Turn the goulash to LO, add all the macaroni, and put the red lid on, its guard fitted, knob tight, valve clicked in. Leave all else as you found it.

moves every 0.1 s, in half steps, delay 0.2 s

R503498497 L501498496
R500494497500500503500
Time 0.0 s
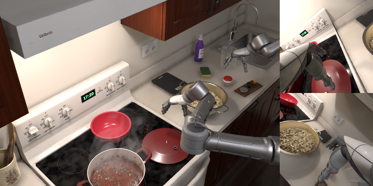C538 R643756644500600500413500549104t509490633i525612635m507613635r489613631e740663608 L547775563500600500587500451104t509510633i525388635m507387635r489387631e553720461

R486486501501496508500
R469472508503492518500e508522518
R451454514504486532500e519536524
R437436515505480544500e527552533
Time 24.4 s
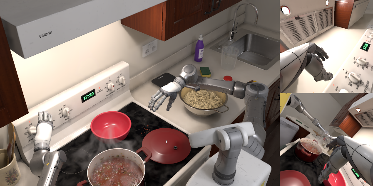C538 R526752544461587469432450447104t509490633i525612635m506613635r489613631e638729540 L395746514467539586475584452054t513484634i525414635m507414635r489413631e423733373

L617518524467542483500e505518525
L628514510465546483500e505520525
L641508495463550484500e505522528
L636506480462550489500e506526529
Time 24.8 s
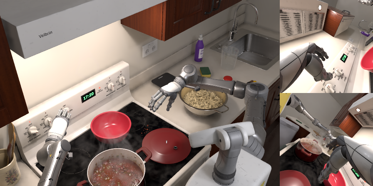C538 R526752544461587469432450447104t509490633i525612635m506613635r489613631e638729540 L419751519496559580470576442054t513484634i525414635m507414635r489413631e423734377

L628500465464552490500e508528528
L614496450467552493500e508524528
L599492443471548496500e508522525
L581492440474544499500e506514524
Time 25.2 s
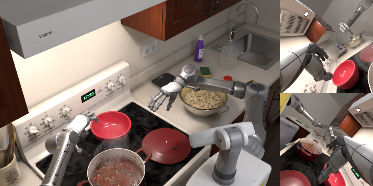C538 R526752544461587469432450447104t509490633i525612635m506613635r489613631e638729540 L448753511526578557451562438054t513484634i525414635m507414635r489413631e424738381

L562492443479538500500e506512524
L545492451483530501500e506512521
L528494464489520501500e504508517
L515496479494510500500e502504513
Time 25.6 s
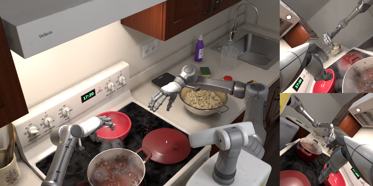C538 R526751544461587469432450447104t509490633i525612635m506613635r489613631e638729540 L462752499538586535434552445054t513484634i525414635m507414635r489413631e425740384

L505496491497504500500e502502510
L501498496
hold
hold
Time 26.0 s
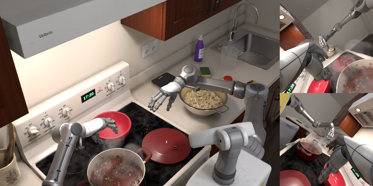C538 R526752544461587469432450447104t509490633i525612635m506613635r489613631e638729540 L464752496539587531431550447054t513484634i525414635m507414635r489413631e425740385

hold
B500496500
B500490500
B500483500
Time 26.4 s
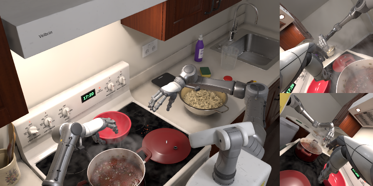C538 R526751544461587469432450447104t509490633i525612635m506613635r489613631e639729540 L464752497539587531432550447054t513484634i525414635m507414635r489413631e426740386

B500476500
B499469500
B499464500
B500459500
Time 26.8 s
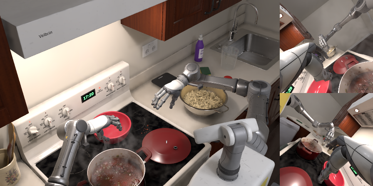C538 R535752552461587469432450447104t509490633i525612635m506613635r489613631e646729547 L473752505539587531432550447054t513484634i525414635m507414635r489413631e433740393

B500453500
B499448500
B499445500
B499441499
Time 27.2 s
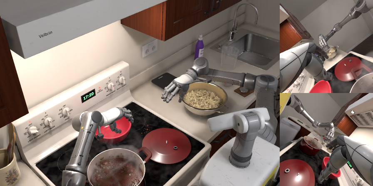C538 R547751565461587469432450447104t509490633i525612635m506613635r489613631e660729561 L485752518539587531432550447054t513484634i525414635m507414635r489413631e447740407

B499438499
B499436500
B499434500
B499433500
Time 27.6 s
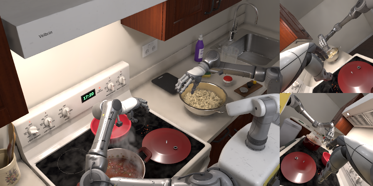C538 R567751584460587469432450447104t509490633i525612635m506613635r489613631e679729580 L505752537539587531431550447054t513484634i525414635m507414635r489413631e466740426

B499433500
B499434499
B500435499
B500437500
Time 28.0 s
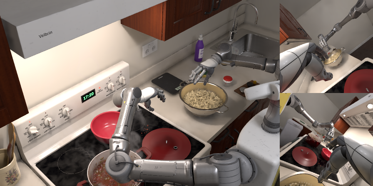C538 R588752605460587469432450447104t509490633i525612635m506613635r489613631e700729601 L526752558539587531431550447054t513484634i525414635m507414635r489413631e487740447

B499440500
B499443500
B499447500
B499451500
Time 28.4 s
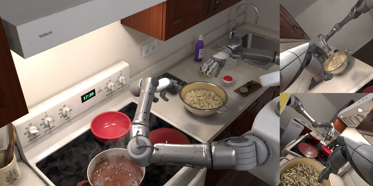C538 R609752626460587469432450447104t509490633i525612635m506613635r489613631e719729620 L547752579539587531431550447054t513484634i525414635m507414635r489413631e505740466

B500457499
B500462500
B500468500
B499474500
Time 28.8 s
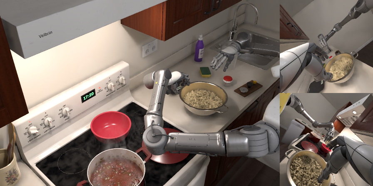C538 R621752638460587469431450447104t509490633i525612635m506613635r489613631e733729634 L559752591539587530431550447054t513484634i525414635m507414635r489413631e519740480

B499480500
B500487500
B500494500
hold
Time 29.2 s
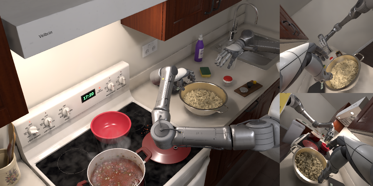C538 R628751645460587469432450447104t509490633i525612635m506613635r489613631e739729640 L566751598539587530431550447054t513484634i525414635m507414635r489413631e526740486

hold
hold
hold
hold
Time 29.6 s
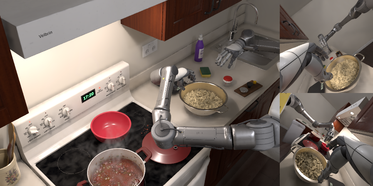C538 R627751644461587470431450447104t509490633i525612635m506613635r489613631e739729640 L565752597539587531431550447054t513484634i525414635m507414635r489413631e526740486

hold
hold
hold
R497524495t500502501i500498501m500498500r500498500 L498524496t500498500i500502500m500503500r500502500
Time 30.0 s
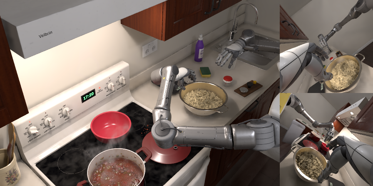C538 R628752645460587469431450447104t509490633i525612635m506613635r489613631e740729640 L566752598539587530431550447054t513484634i525414635m507414635r489413631e526740487

R497554495500502500500t501506501i500494501m500494500r500494500 L498554499500502500500t501493500m500501500r500503500
R497578495t501508500i500491500m500491500r500491500 L496578502t500498500m500501500r500501500
R494588495500502500500t502510500i500492499m500490500r500490500 L493590502500502500500m500501500r500501500e513548503
R492588493t502510500m500489500r500490500 L493590499e513546506
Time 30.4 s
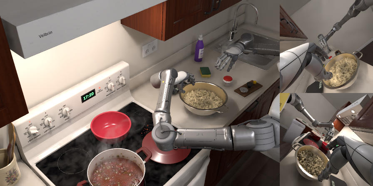C538 R627762644460587470431450448093t510496634i525605637m506607635r489607631e740734640 L565762598540587530431550448049t514480634i525416635m507415635r489415631e527747487

R494582492502502501500t502510500i500495499m500489500r500490500 L494582498500502500500e515544505
R497566492t502510500i500493500m500489500r500489500 L497566497e513536509
R497546495501502498500t502510500i500490500m500490500r500489500 L498548499e511526509
R498524496501502498500t501509500i500490500m500495500r500495500 L500524497e506514508
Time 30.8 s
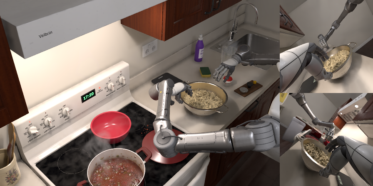C538 R625781644459586470431450449066t512510634i525595635m506591635r489592631e739743639 L564781599541587529430550449050t513482634i525416635m507416635r489416631e530756487

Rt501504500i500495500m500495500r500495500 Le502504507
Rt500503500i500495500m500496500
Rt500504500m500498500r500497500
Rt501519497i499488499m500494499 L500498497
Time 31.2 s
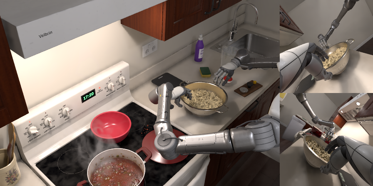C538 R625784643460587471430450449052t513517634i525586635m506585635r489585631e738745639 L564784599540587529430550448050t513482634i525416635m507416635r489416631e531757487

Rt500501500i500498500m500499500
Rt499495500
hold
R497506495m500501500 L504506498
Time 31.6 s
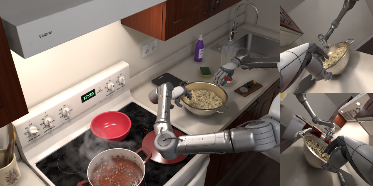C538 R625784644460587471430450449044t514522634i524582635m506583635r489585631e738745639 L564784599540587529430550448050t513482634i525416635m507416635r489416631e531757487

R491518489 L510518503
R486528485 L513528509
R483532486 L515532510
R483532486 L516532509
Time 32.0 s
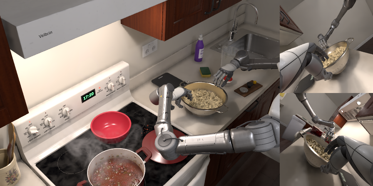C538 R623787642460587471430450449049t513518634i525583635m506584635r489585631e737747639 L565787600540587529430550448050t513482634i525416635m507416635r489416631e532760488

R485530484 L513530506
R488520487 L510522503
R495508493
L503500497
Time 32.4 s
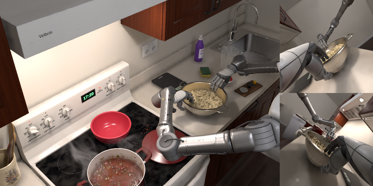C538 R620794640460587471430450449049t513518634i525583635m506584635r489585631e734752639 L568794602540587529430550448050t513482634i525416635m507416635r489416631e534764490

hold
hold
Rt500503500i500497500m500497500r500496500 Lt501496500i500504500m500504500r500503500
Rt501505501i500495500m500495500r500495500 Lt501495500i500505500m500505500r500505500
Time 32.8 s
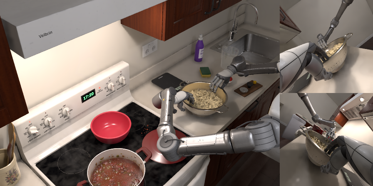C538 R620794640460587471430450449049t513518634i525583635m506583635r489584631e734752639 L569794602540587529430550448050t513482634i525416635m507416635r489416631e534764490

Rm500495500r500495500 Lt501495500i500505500m500505500
Rt501504500i500495500m500495500r500495500 Lt501496500i500505500m500505500r500505500
Rt501504500i500496500m500495500r500495500 Lt501496500i500505500m500505500r500504500
Rt501504500i500496500m500495500r500495500 Lt501496500i500505500m500505500r500504500
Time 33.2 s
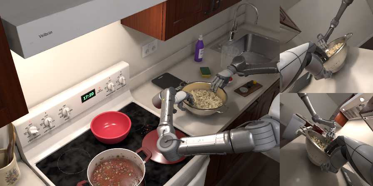C538 R620794640460587471430450449037t514523634i525577635m506577635r489578631e734752639 L569794602540587529430550448037t514476634i525423635m507423635r489422631e534764490

Rt501504500i500496500m500495500r500495500 Lt501496500i500505500m500505500r500504500
Rt501504500i500496500m500495500r500495500 Lt501495500i500505500m500505500r500504500
Rt501504500i500496500m500495500r500495500 Lt501495500i500505500m500505500r500504500
Rt501504500i500495500m500495500r500495500 Lt501495500i500505500m500505500r500504500
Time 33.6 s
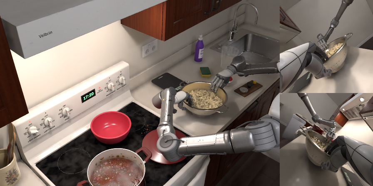C538 R620794640460587471430450449026t515528634i524572635m506570635r489571631e734752639 L569794602540587529430550448025t515470634i525429636m506430635r489427631e534764490

Rt501504500i500495500m500495500r500495500 Lt501496500i500505500m500505500r500504500
Rt501504500i500495500m500495500r500495500 Lt501496500i500506500m500505500r500504500
Rt501504500i500495500m500495500r500495500 Lt501496500i500506500m500505500r500504500
Rt501504500i500495500m500495500r500495500 Lt501496500i500506500m500505500r500504500
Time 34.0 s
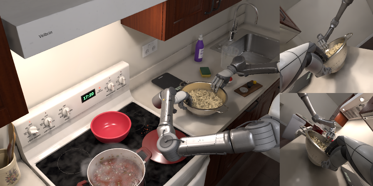C538 R620794640460587471430450449015t516533634i525566635m506564635r489565631e734752639 L569794602540587529430550448013t516465634i525436636m506436636r489432631e534764490

Rt501504500i500495500m500495500r500495500 Lt501496500i500506500m500506500r500504500
Rt501504500i500495500m500495500r500495500 Lt501496500i500506500m500506500r500504500
Rt501504500i500495500m500495500r500495500 Lt501496500m500505500r500504500
Rt501504500i500495500m500496500r500496500 Lt501496500i499501499m500501499r499504500
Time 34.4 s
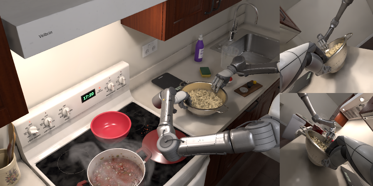C538 R620794640460587471430450449004t516538634i525559636m506558636r489559632e734752639 L569794602540587529430550448002t517460634i526442636m507442636r489437631e534764490

Rt500501500i500499500m500499500r500498499 Lt500499500i499504499m500502499r499505500
Rt502518493i498491496m500495497r500495498 Lt502482493i497513495m499507496r500507500
R500498497t504536482i496482490m499490494r500493497 Lt504465481i495523489m499513493r500505498
Rt507546471i495476485m499486491r500491496 Lt507454470i493530483m499517490r501509496
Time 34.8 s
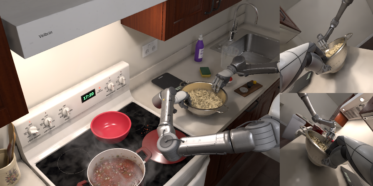C538 R620794640460587471430450449000t517540634i524556635m506556635r489558632e734752639 L569794602540587529430550449000t517458634i525443636m506443636r488440632e534764490

Rt506544473 Lt506455472i493529484m499516491r500510495
Rt506544473i493476487m500486492r500491496 L498496496501500498500t506456472r500509496
Rt506544473 Lt506457473
Rt506544473 L498498496t506456472
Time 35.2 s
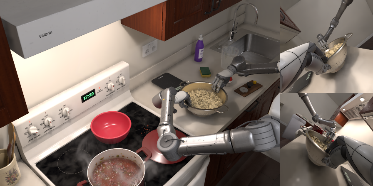C538 R620795640460587471430450449000t517542633i525555634m505555635r489558632e734752639 L569794602540587529430550449000t517457633i525444636m507444635r488441632e534764490

Rt506544473i495476486m501485492 Lt506456473
R500484497t506544473 L498484496t506457473
R500462497t506544473 L498462496t506457473e490476505
R500436497500500500500t506544473r500490496 L500436494t506456472
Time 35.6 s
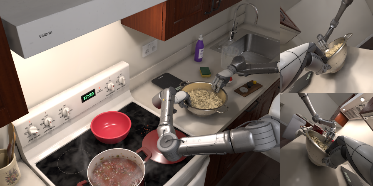C538 R620793640460587471430450448000t517542633i524555635m507555635r489558632e734752639 L568793602541587529430550449000t517457633i525445636m507444635r488441632e534764490

R501416498500498500500t506544473 L502416491502498501500t506456472i493528484
R502410501499496502500t506544473i495476486 L505410488502494501500t505456472m499515492r501509496
R499412504499494502500t506544473m498486491r501490495 L508414488501492498500t505456472
R495416506500492500500t506544473 L506416487501490498500t505456472e485460487
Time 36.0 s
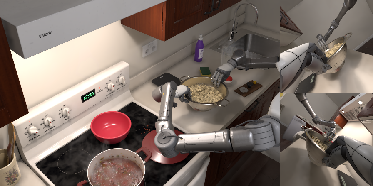C538 R619777640461587469432450446000t517542633i524554635m507555635r488557632e734744641 L569777602539587530431549447000t517457633i525445636m504444636r489441632e530755489

R492416509500490500500t505544473 L506416487501488498500t505456472e483452483
R492418509500488500500t505544473 L509418484501486498500t505456472e484454481
R493420508500490500500t505544473 L510420482501486498500t505456472e487458481
R493428505500492500500t505544473 L509430484501488498500t505456472m503515491e490462487
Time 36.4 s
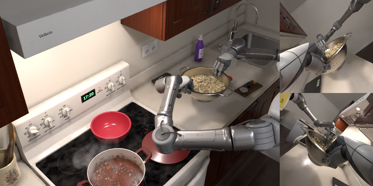C538 R617760643464587466437450441000t517542633i525554635m505555635r489557632e729737644 L571760600537587533436550441000t517457633i525445636m502445636r489442632e527745485

R495442503500492500500t505544473 L506442487501490498500t504456472r500509496e492466488
R497462503t505544473 L503460490501492498500t504456472
R500480500499498502500t505544473 Lt504456473m499514492
Rt505544473 L500492494t504456473
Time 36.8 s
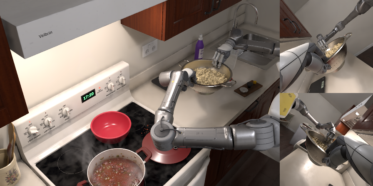C538 R616750644466587464440450437000t517542633i525554635m505555635r489557632e723732645 L572751598535587536440550438000t517457633i525445636m507444636r489442632e525738482

Rt505544473 Lt504456472
Rt505544473 Lt504456473r500510495
Rt505544473 Lt504456473 B500502500
Rt505544473 Lt504456473i493527485 B500508500
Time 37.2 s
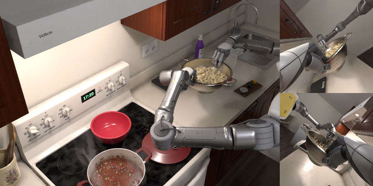C538 R616750644466587464441450437000t517542633i525554635m505555635r489557632e723732646 L572751598535587536440550438000t517457633i525445636m510445636r488442632e525737482

Rt504544473 Lt504456473 B500517500
Rt504544473 Lt504456473r501510495 B500525500
Rt504544473 Lt504456473 B500533500
Rt504544473 Lt504456473 B501541501
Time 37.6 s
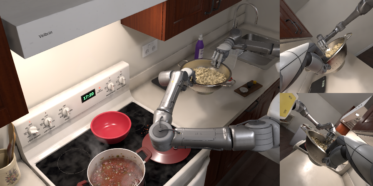C538 R611751638465586464440450437000t517542633i525554635m505555635r489557632e718732641 L567751593535587536440550438000t517457633i525445636m509445636r489442632e520737476

Rt504544473 Lt504456473 B501549501
Rt504544473 Lt504456473 B500555501
Rt504544473 Lt504456473 B500559501
Rt504544473 Lt504456473 B500563501
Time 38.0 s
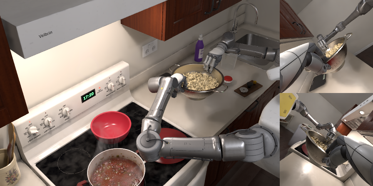C538 R596751625466586463441450437000t517542633i525554635m505555635r489557632e703732626 L553751579535587536440550438000t517457633i525445636m509445636r489442631e506737461

Rt504544473r500490495 Lt504456473 B501566501
Rt504544473m500485491 Lt504456473 B501568501
Rt504544474 Lt504456473m496515491 B500569501
R501494498t504544473m499486491 Lt504456473 B500569500
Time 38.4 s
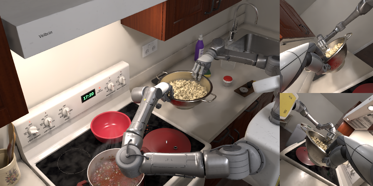C538 R573751601466587463441450437000t517542633i525554635m507555635r489557632e682732606 L529751555535587536440550437000t517457633i525445636m509444636r489442632e485737441

Rt504544473m498487492 Lt504456473 B501568501
Rt504544474m497488493 Lt504457473m499514492 B501565501
R503494497500502500500t504544474m498486492 Lt504457473 B500561501
Rt503544474m501485491 Lt504457473 B500556501
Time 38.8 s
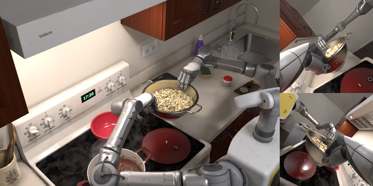C538 R554750582466587463441450437000t517542633i525554635m504555635r489557632e661732585 L511751536535586536440550437000t517457633i525445636m506444636r489442631e465737419

Rt503544474m498487492 Lt504456473i493526486 B501551501
R507492501t503544473 Lt504456473 B501545500
Rt503544474i495477487m500486491 Lt504457473 B500537500
Rt503544474m501485491 Lt504457473r500511494 B500529500
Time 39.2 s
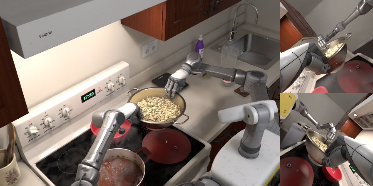C538 R536750564466587464441450437000t517542633i525554635m504555635r489557632e645732569 L493751518535586536440550437000t517457633i525445636m506444636r489442631e449737403

Rt503544474 Lt503457473 B500521501
Rt503544474r500489495 Lt503457473 B500513500
Rt503544474m498487492 Lt503457473r500510495
Rt503544473 Lt503457474
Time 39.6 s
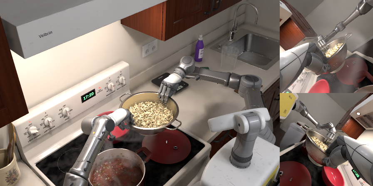C538 R531750558466587464441450437000t517542633i524554635m508555635r489557632e638732562 L487751512535586536440550437000t517457633i525445636m506444636r489442631e442738396

Rt503544474 Lt503457474
Rt503543474m499486492 Lt503457474
Rt503543474 Lt503457474
Rt503544474m500486491 Lt503457474
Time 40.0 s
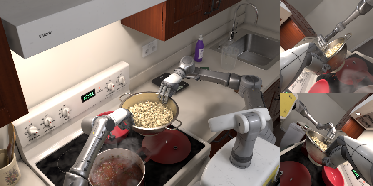C538 R532751559466587463441450437000t517542633i524554635m506555635r488557632e638732561 L488751513535587536440550437000t517457633i525445636m506444636r489442631e442738396

Rt503544474m500485491 Lt503457474
Rt502543474r501489494 Lt503457474
Rt502543474m500485491 Lt503457474
Rt502543474m497487492 Lt503457474r500511494
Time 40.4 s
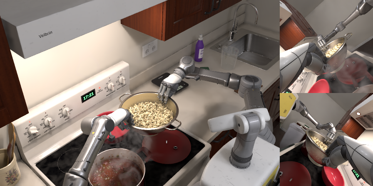C538 R531751559466587463441450437000t517542633i524554635m508554635r489557632e638732561 L488751513535587536440550437000t517457633i525445636m506444636r489442631e442738396

R494492492502500501500t502544474 L492494491502500501500t503457474
R468492485503500503500t502543474r499490495 L466494484503500503500t502457474
R442494479506500505500t502544474m496488493 L437494478506500505500t502457474r500510495
R417494474508502509500t502544474 L413494473509500508500t502457474
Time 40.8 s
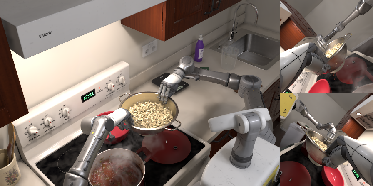C538 R527751558465587464442450435000t517542633i524554635m509554635r489557632e635733562 L483751512534587537439550438000t517457633i525445636m506445636r489442631e442738395

R404494470509502511500t502543474m497487492 L401494471509498508500t502457474
R400492469509502511500t502543474m499485491 L398496468511498509500t502457474e500508479
R400492469509502511500t502543474 L400494466509500511500t502457474e500504482
R400492466511502512500t502543474 L398494465509500511500t502457474e499500492
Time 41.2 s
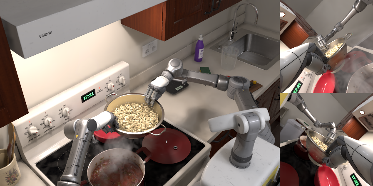C538 R505751552460586470445451432000t517542633i524555635m505555635r488557632e620735563 L461751507528586543436550442000t517457633i525445636m506445636r489442631e442740389

R401492468511502512500t502543474m499486491 L398492468509498511500t502457474r500510494e500500497
R400492469510504513500t502543474 L398492468511498509500t502457474e500500503
R399492471510504513500t502543474r501490495 L398494468511498509500t502457474e499496510
R400492469511502512500t502543474 L398494468511498512500t502457474e499494520
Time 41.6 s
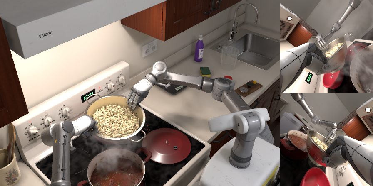C538 R485751547454585476449452429000t517542633i524555635m506555635r488557632e601737562 L441751501523585548433549445000t517457633i525445636m506445636r490442631e441740387

R403492469512502513500t501543474 L401492468511498515500t502457474r499509495e499490523
R412492467517502520500t501543474 L412492464516498519500t502457474e497490516
R432490465522502524500t501543474 L432492463522498524500t501457474e498500499
R469486468523502528500t501543474 L468488467525498526500t501457474e500512476
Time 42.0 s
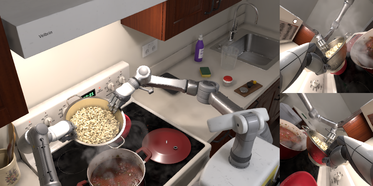C538 R460752540444581485454454424000t517542633i524555635m506555635r489556631e582737556 L416751494512581558427546450000t517457633i525445636m506445636r488442630e441739388

R502486473526502531500t501543474 L502486473526500528500t501457474e503522460
R524486478526502531500t501543474 L522486477526500528500t501457474e505528454
R531482479526502531500t501543474 L530484478528498526500t501457474e509532450
R530486478526500531500t501543474 L529486475528500526500t501457474e512532449
